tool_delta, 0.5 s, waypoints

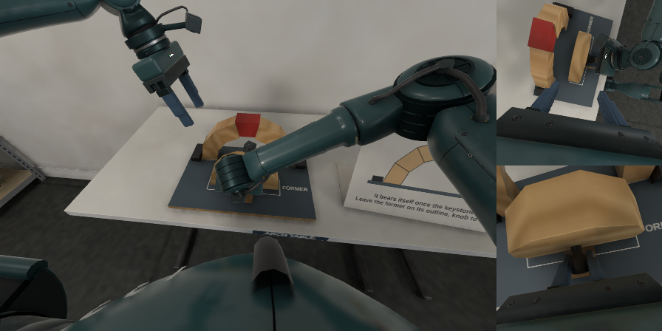R -16 428 320, 4 87 50, 100 0 -9, 27. L -125 202 367, 34 94 -2, -8 1 -100, 72. Base. Camera 452, 0 72 70, 100 0 0

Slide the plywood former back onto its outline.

R488500493500499500473 L500500500 B500500500
